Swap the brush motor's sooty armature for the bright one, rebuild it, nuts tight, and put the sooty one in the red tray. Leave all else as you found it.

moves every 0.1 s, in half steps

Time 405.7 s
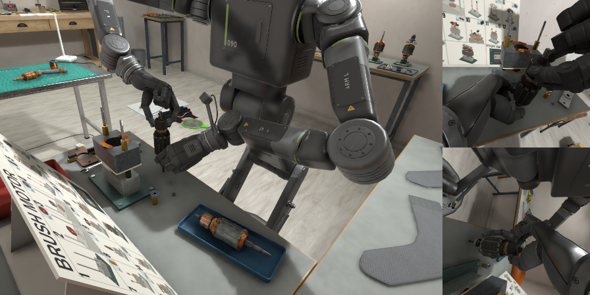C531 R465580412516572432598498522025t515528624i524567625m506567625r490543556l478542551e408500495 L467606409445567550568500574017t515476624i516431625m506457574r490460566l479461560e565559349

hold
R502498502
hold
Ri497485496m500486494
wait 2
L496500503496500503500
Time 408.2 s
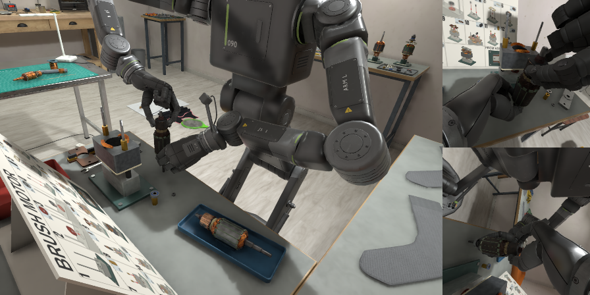C531 R465580412516572432598498522025t515527624i524567625m507567625r490543556l478542551e408500495 L466607409444567549568503574002t515465623i516441625m506456572r490460564l479461558e564560350

Lt501494498i501507497m500500497r500500497
Lt501495499i501506498m500500497r500500497l501500497
Lt501496499i501506498m500500497
Lm500500497r500500497
Lt500494498i501507498m500500497r500499497l500500498
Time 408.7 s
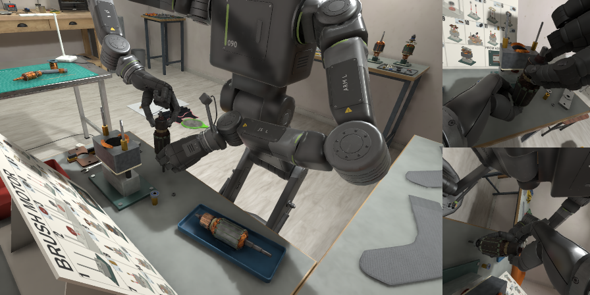C531 R465580412516572432598498522025t515527624i524567625m507567625r490543556l478542551e408500495 L466607409444567549568503574002t515465623i516441625m506456568r490460560l479461554e565560350

L502502500498500500500
L502508500496500503500m500500497r500499498l500499498
L502512500497500505500
L504514499495500505500t500493498i501509497m500499497r499499498
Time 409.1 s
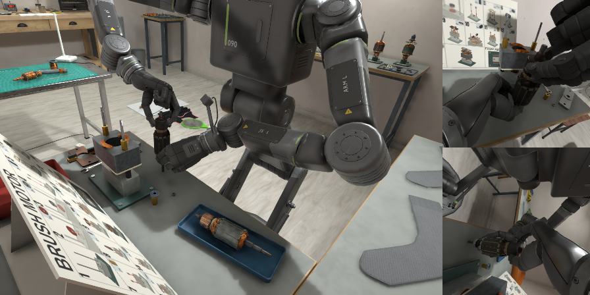C531 R465580412516572432598498522025t514527624i524567625m507567625r490543556l478542551e408500495 L466607409442566548568506573002t517465623i516441625m506456564r490459557l479460552e565561351

L504516499493500505500t499492498i501510497l500499499
L506520499493500505500t499491497i501511496
L506522499493498505500r500498499
L506526499492498503500t498492498l500499500
